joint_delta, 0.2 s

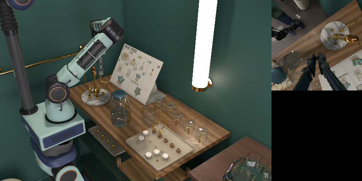R joints 18 50 80 104 -52 75 -85, 410 268 1065, -1 -2 -100, 32 95 -2, 9. Torso joints 425. Base. Camera -392 -1197 1894, 51 70 -51, 80 -59 -2

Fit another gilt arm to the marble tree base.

R412535494484468498433491
